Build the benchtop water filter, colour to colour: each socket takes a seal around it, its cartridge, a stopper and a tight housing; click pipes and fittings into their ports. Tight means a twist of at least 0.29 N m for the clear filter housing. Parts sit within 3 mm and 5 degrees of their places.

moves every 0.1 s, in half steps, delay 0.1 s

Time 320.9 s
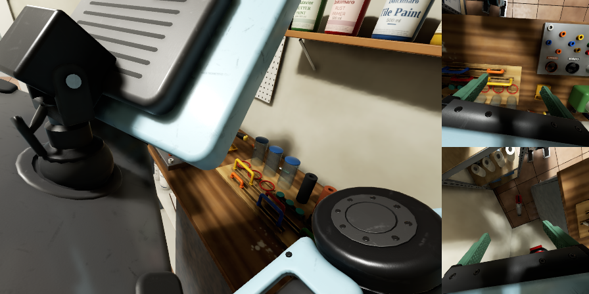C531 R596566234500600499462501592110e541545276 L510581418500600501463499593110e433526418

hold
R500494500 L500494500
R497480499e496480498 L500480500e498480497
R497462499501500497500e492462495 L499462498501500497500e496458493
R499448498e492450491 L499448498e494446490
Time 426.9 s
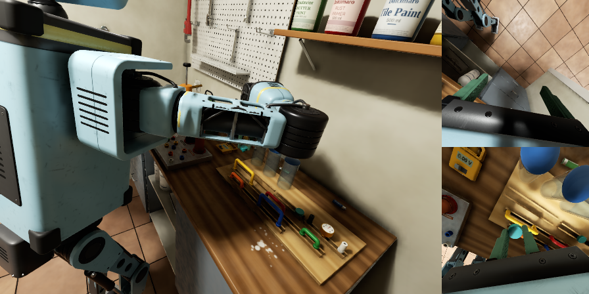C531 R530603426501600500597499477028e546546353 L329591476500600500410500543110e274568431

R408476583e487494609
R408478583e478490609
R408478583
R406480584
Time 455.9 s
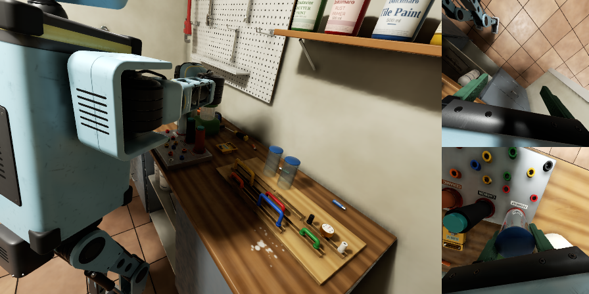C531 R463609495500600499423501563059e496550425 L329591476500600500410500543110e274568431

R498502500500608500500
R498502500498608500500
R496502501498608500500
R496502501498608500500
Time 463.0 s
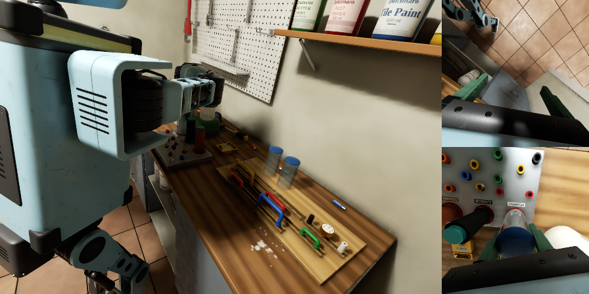C531 R463610495500600500445500584058e496550425 L329591476500600500410500543110e274568431

R496500499500610502500
R494500501500610502500
R494500501500608502500
R494500501500606502500
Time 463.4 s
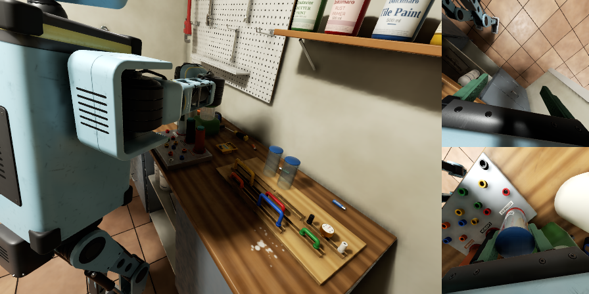C531 R463610494500600500516500599058e496551425 L329591476500600500410500543110e274568431

R494500501500606502500
R495500503500608502500
R495500503500608502500
R495500503500608502500
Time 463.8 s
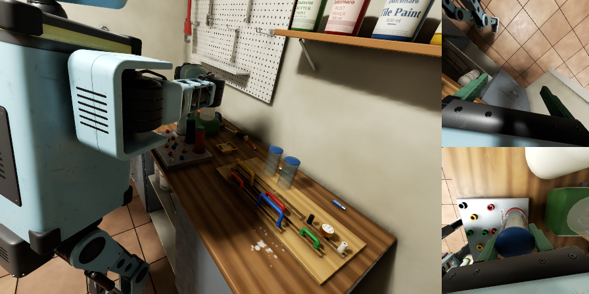C531 R463610494500600500583500556058e496552425 L329591476500600500410500543110e274568431

R495500503500608502500
R497500505500608502500
R497500505500608502500e500512500
R497500505500608502500
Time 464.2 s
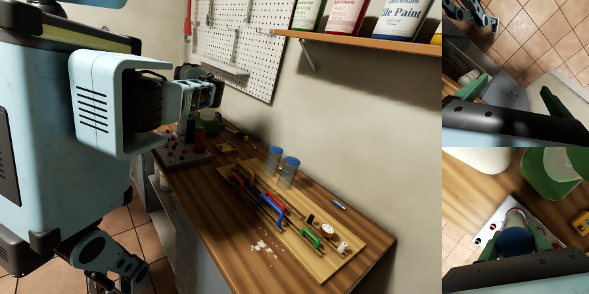C531 R463610494501600500594499467058e496553425 L329591476500600500410500543110e274568431

R497500505500610502500
R499500504500608502500
R499500504500608502500
R499500504500610502500
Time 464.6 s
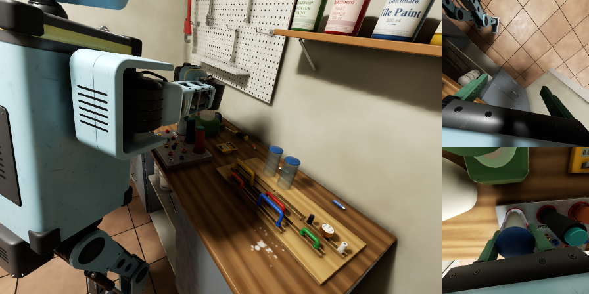C531 R463610494501600500548499413058e496554425 L329591476500600500410500543110e274568431

R499500504500608500500
R500500502500608500500
R500500502500608500500
R500500502500610500500
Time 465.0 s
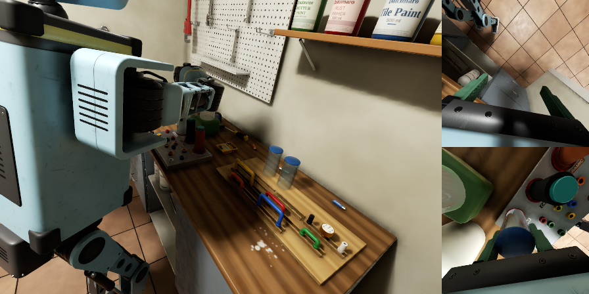C531 R463610495501600500469500405058e496556425 L329591476500600500410500543110e274568431

R500500502500602500500
R500500500500562500500
R500500500500522500500
hold
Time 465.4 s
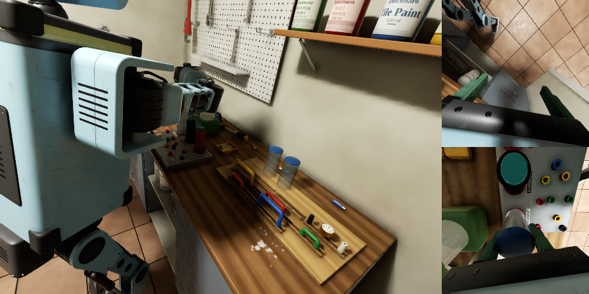C531 R463611495500600500428500431058e495557425 L329591476500600500410500543110e274568431

hold
R500500500500496500512
R500500500500484500500
R500500500500450500500
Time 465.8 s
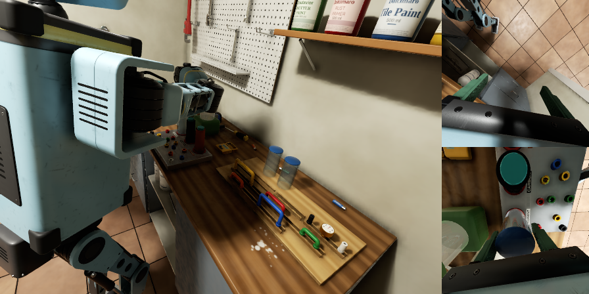C531 R463611495500600499435500424070e495556425 L329591476500600500410500543110e274568431

R500500500500416500500
R500498500502396500500
R500498500502388500500
R500500500500388500500
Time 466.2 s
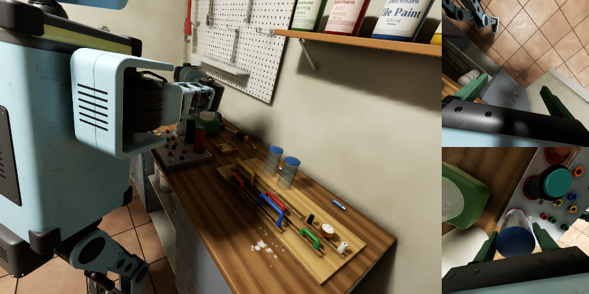C531 R463610495501600500509500400070e496555424 L329591476500600500410500543110e274568431

R500502500500388500500
R500500500500386500500
R500500500500386500500
R500500500502388500500
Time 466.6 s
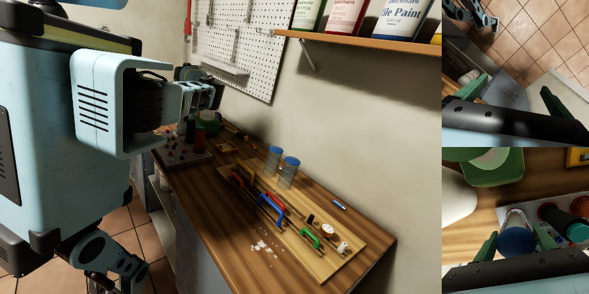C531 R463611495500600500575500434070e496554425 L329591476500600500410500543110e274568431

R500500500502388500500
R500500500500386500500
R500500500500386500500
R500500500502388500500
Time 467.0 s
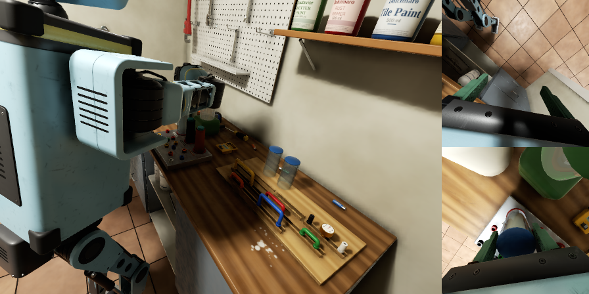C531 R463611495500600500597500525070e497553425 L329591476500600500410500543110e274568431

R500500500502388500492
R500500500500386500500
R500500500500396500500
R500500500500436500500
